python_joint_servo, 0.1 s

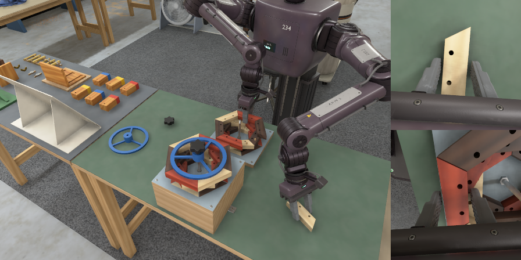R joints 115 3 -115 115 -58 13 -86, 334 32 73, 0 0 -100, 96 27 0, 41. L joints 98 49 -120 82 -74 -15 19, 541 424 19, 11 39 -91, 97 -26 0, 42. Torso joints 710. Base. Camera 1103 593 822, -49 -58 -65, -73 68 -5
right.servo_j([2.011, 0.055, -2.007, 2.007, -1.020, 0.231, -1.497])
right.gripper.move(0.041)
left.servo_j([1.713, 0.857, -2.102, 1.439, -1.294, -0.255, 0.333])
left.gripper.move(0.042)
torso.move(0.710)
base.move(0.000, 0.000, 0.000)

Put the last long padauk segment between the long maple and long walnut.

right.servo_j([2.010, 0.055, -2.008, 2.007, -1.020, 0.231, -1.497])
right.gripper.move(0.047)
left.servo_j([1.714, 0.859, -2.103, 1.447, -1.295, -0.261, 0.339])
left.gripper.move(0.000)
